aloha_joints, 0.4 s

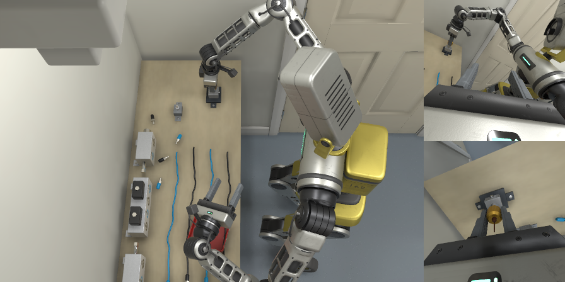R joints -64 134 40 95 -72 60 31, 466 -292 80, 0 0 -100, -9 100 0, 29. L joints 18 47 4 118 -41 86 -27, 307 165 309, -23 -97 -9, -90 17 41, 68. Torso joints 392. Base. Camera 210 546 1559, 13 -38 -92, -98 -21 -5
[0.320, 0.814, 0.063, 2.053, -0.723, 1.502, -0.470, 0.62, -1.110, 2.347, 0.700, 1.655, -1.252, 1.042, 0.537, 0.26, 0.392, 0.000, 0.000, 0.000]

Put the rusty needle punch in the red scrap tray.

[0.402, 0.775, -0.164, 2.197, -1.067, 1.277, -0.390, 0.36, -1.113, 2.343, 0.704, 1.656, -1.256, 1.041, -0.373, 0.01, 0.393, 0.000, 0.000, 0.000]
